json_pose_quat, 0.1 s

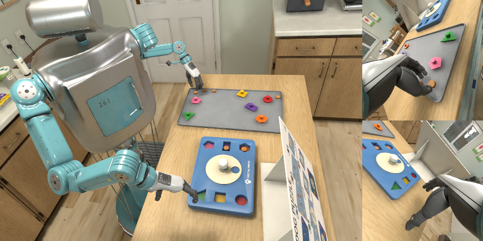R 542 -74 162, 0 0 -100, 70 71 0, 96, tips 15 -12 123, 21 106 124, 4 106 125. L 50 471 52, 0 0 -100, -100 -1 0, 32, tips 15 -24 125, 24 -70 126, 7 -70 125. Base. Camera 931 -263 883, -60 41 -68, 66 74 -14
{"right": {"position": [0.542, -0.074, 0.162], "rotation": [0.000, -0.379, -0.925, 0.001], "gripper": 0.096, "thumb": [0.015, -0.012, 0.123], "index": [0.021, 0.106, 0.124], "middle": [0.004, 0.106, 0.125]}, "left": {"position": [0.050, 0.471, 0.052], "rotation": [0.001, 0.709, -0.705, 0.001], "gripper": 0.032, "thumb": [0.015, -0.024, 0.125], "index": [0.024, -0.070, 0.126], "middle": [0.007, -0.070, 0.125]}, "base": [0.000, 0.000, 0.000]}

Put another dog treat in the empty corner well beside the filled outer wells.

{"left": {"position": [0.051, 0.471, 0.026], "rotation": [-0.005, 0.709, -0.705, 0.008], "gripper": 0.020, "thumb": [0.015, -0.030, 0.125], "index": [0.024, -0.065, 0.126], "middle": [0.007, -0.066, 0.125]}}
